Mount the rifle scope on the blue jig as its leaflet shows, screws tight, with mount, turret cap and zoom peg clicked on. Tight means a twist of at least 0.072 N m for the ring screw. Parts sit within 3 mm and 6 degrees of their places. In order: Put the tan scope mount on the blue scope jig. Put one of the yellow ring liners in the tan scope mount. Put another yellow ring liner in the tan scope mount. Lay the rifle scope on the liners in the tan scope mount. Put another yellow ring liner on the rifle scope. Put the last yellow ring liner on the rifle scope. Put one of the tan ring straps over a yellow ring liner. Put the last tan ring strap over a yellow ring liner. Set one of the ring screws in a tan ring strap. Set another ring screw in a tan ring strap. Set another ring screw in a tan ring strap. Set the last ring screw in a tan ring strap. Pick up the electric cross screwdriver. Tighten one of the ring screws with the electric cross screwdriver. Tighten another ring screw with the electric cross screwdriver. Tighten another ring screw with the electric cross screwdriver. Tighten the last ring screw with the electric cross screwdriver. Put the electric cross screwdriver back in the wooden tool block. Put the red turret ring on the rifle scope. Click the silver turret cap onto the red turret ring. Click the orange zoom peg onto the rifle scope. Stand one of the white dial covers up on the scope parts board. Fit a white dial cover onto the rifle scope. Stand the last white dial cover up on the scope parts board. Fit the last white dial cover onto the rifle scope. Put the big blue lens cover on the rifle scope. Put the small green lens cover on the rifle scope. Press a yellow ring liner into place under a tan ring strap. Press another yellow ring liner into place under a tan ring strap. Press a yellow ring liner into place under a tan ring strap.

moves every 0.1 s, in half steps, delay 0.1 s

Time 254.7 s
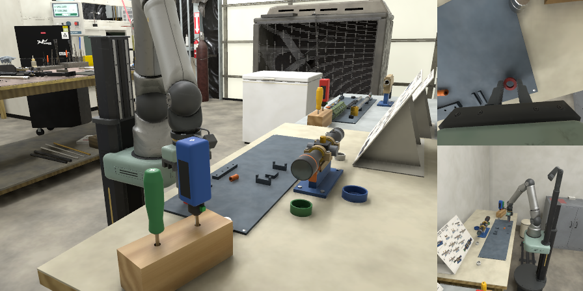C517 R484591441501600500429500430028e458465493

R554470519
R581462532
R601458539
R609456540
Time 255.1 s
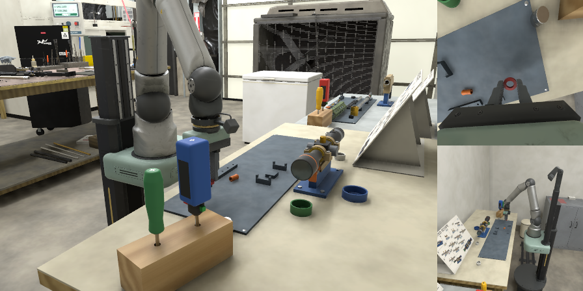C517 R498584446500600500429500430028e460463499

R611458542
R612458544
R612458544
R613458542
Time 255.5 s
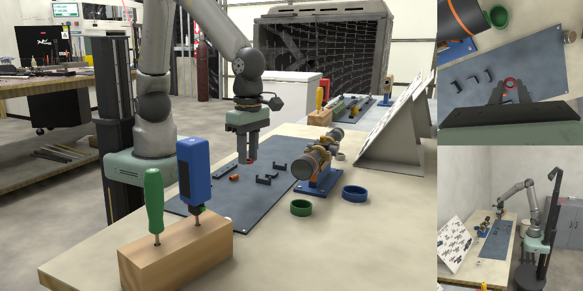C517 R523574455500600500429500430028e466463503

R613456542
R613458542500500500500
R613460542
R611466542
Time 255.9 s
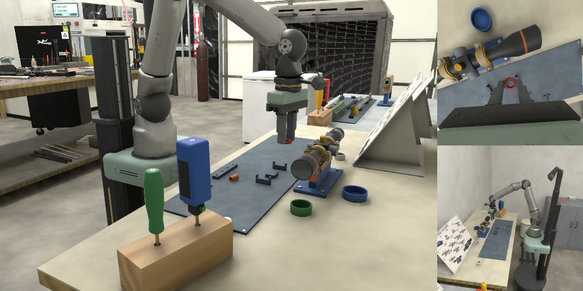C517 R548565464500600500429500430028e475465502

R601480539
R587496534
R560510522e538524483
R531514511
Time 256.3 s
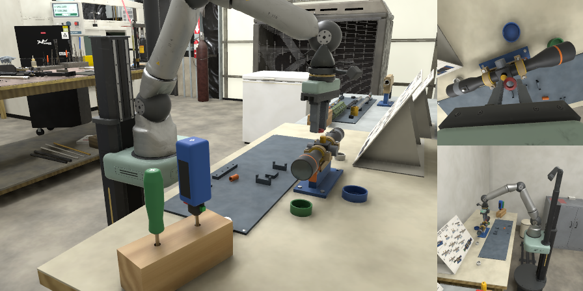C517 R569561472500600500429500430028e487470500

R512510503
hold
hold
hold
R498502498502500500500
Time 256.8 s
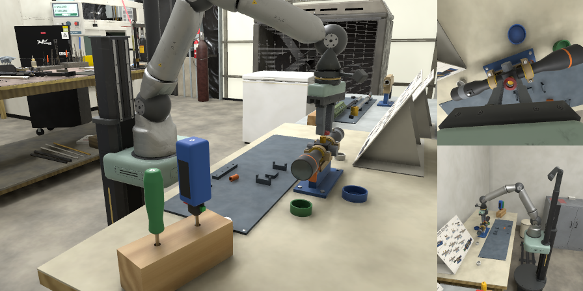C517 R571563473500600500429500430028e490473498

R498506498502500502500
R500508498502500502500
R502512500
R500518500
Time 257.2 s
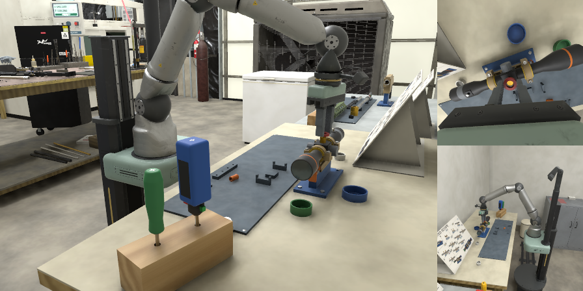C517 R571564472499600501429500430028e491473497

R500522500
R500522500
R500514500
hold
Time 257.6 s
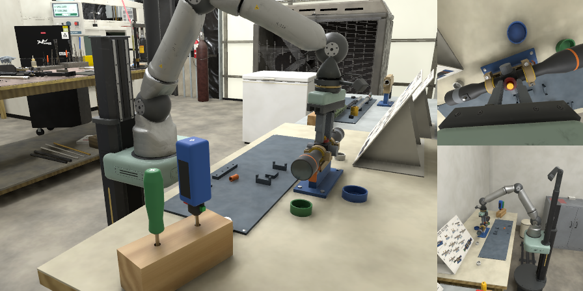C517 R571568472499600501429500430028e492474496

hold
hold
R500500500500500500510
R500500500500500500508
hold
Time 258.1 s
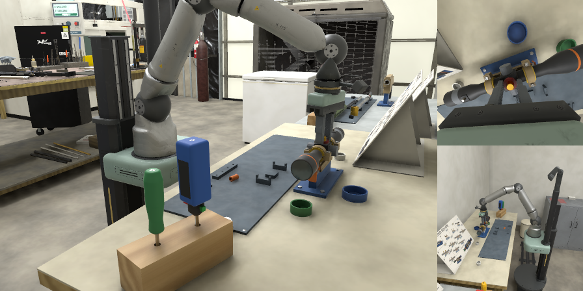C517 R571569472499600501429500430038e492474496

hold
R500496500
R500482500
R500470500
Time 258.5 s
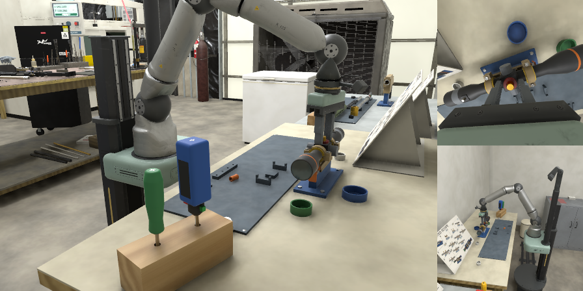C517 R571569473499600501429500430036e492474497

R494468495500504500500
R485474485500508500500
R465480465502518500500
R445482445502530500500
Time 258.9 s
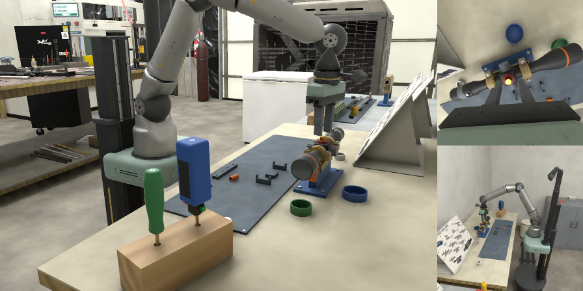C517 R570562471500600501427500432036e490472498

R426488427502540500500
R415496416500546500500
R412502412502550500500
R412500412502550500503
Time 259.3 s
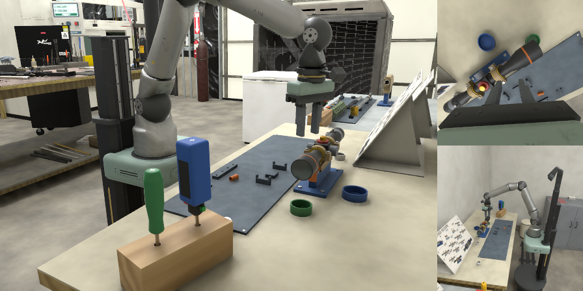C517 R554560456500600502411501455036e481469497

R412500412502548500500
R412500412502548500500
R412500412502548502500
R412500412502548502500
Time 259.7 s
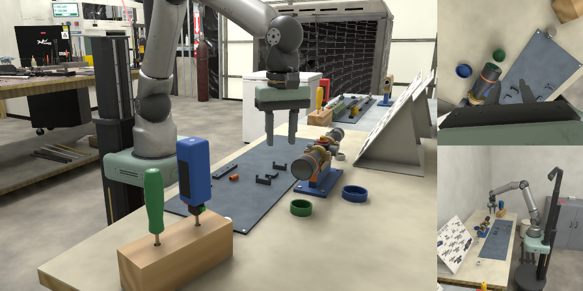C517 R535560437502600504400502492039e475468494

R412500412502550500500e477508466
R414504412502548500500
R419510418502544502500
R432520432502538502500
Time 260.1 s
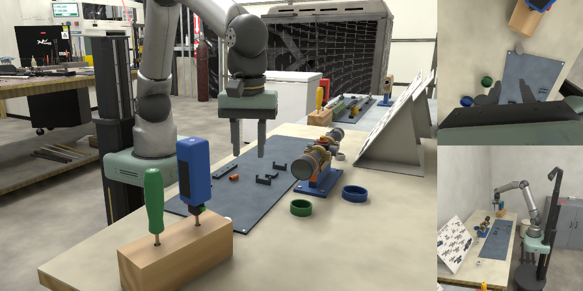C517 R515560417503600505404501529039e470470487

R452542453500526500500
R472562473500514500500
R489574489
R498574498
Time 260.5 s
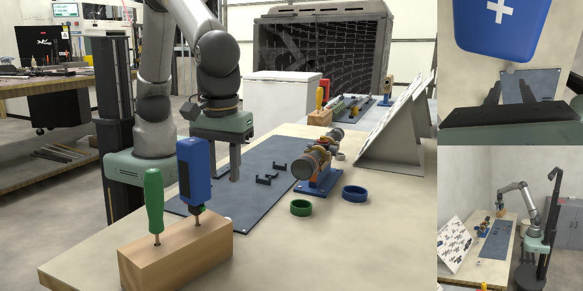C517 R504569407503600506412500548039e470474480

R500558502
R500538500
R500520500
hold
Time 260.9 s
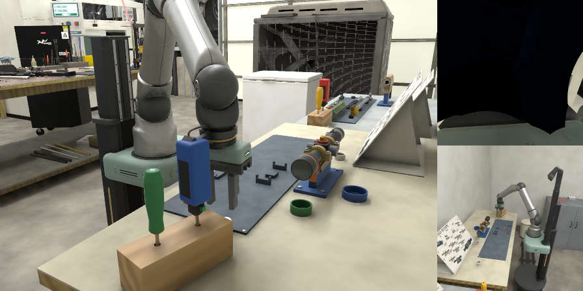C517 R503582406503600506412500548039e472477475

hold
R500498500500502500500
hold
hold
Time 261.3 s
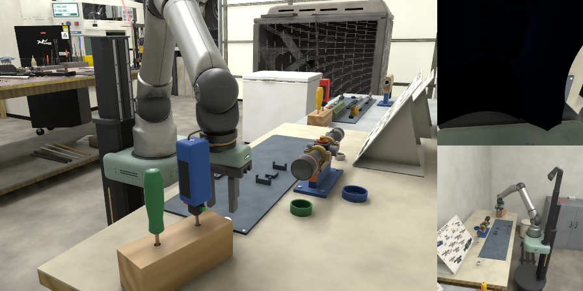C517 R503582406503600506413500549039e472478475

R504510504500504500500
R505522509500508500500
R505536511500510500500
R505546511500510500500
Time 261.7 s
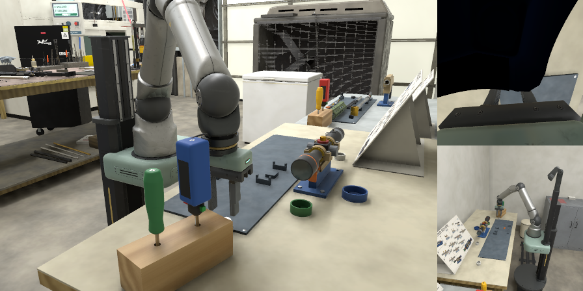C517 R504586407503600505415500552039e472478475

R505546509500506500500
R505538507498504500500
R502526504
R502514502500500500500
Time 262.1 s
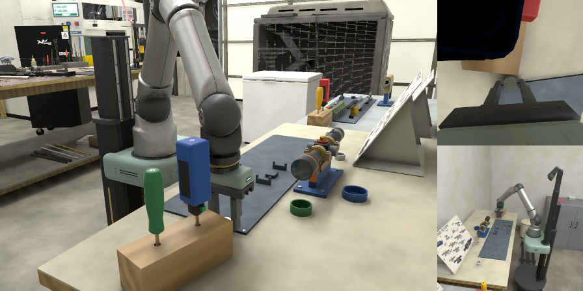C517 R505595409504600505417500556039e475480472

R500506500
hold
hold
R500498498500500500461
hold
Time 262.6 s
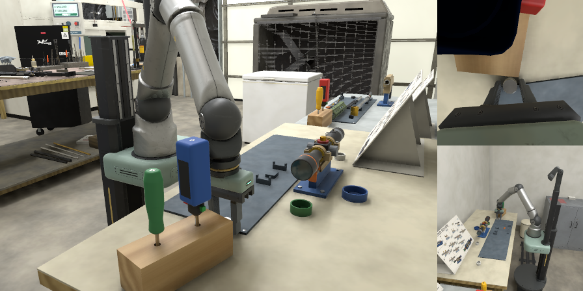C517 R505596409504600505417500556039e475481472

R500500500
hold
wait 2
R500484500
R502466502
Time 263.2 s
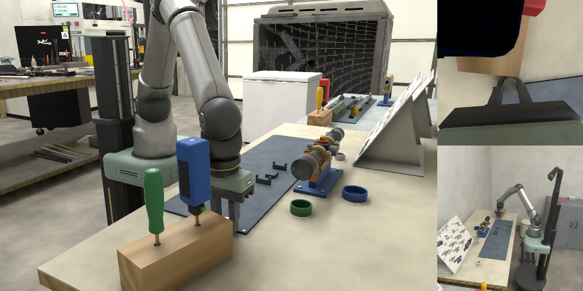C517 R505596409503600505417500556028e475481472

R507464509
R518468518498500502500
R539458536496498504500
R557444555493498505500e509466557
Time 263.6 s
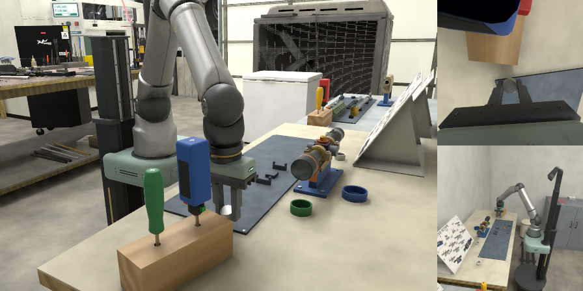C517 R507589411503600504417500556028e475478476

R568436568491498505500e508464565
R574432573491498505500
R577434577491498507500
R579438578491498507500
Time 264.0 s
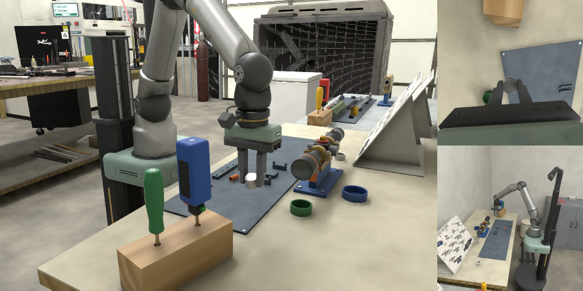C517 R522575425499600498416501555028e477470490

R581446578491498505500
R583456580491498505500
R585472584489496507500
R589484586489496507500
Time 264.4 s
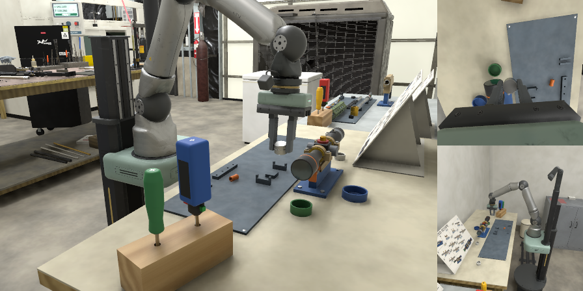C517 R540563442495599491416500554028e481467502

R591488587489498507500
R589490586489498507500
R581498580491498505500
R570506569491498505500
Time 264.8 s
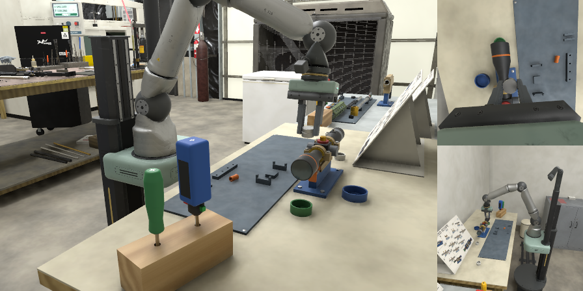C517 R559560461489598482414500552028e490469509

R548512547
R526512524498498502500
R509508509
hold
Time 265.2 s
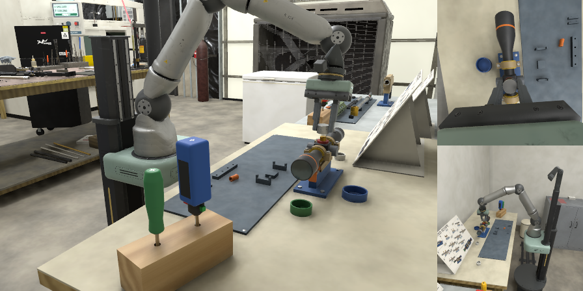C517 R570562472486597478414499551028e498473512

hold
hold
R500502498e499502492
R500504498
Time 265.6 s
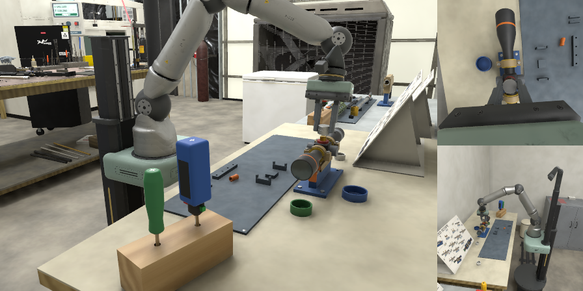C517 R571562472487597478414499551028e499473512

R500508498
R500510500498500500500
R500514500
R498516500
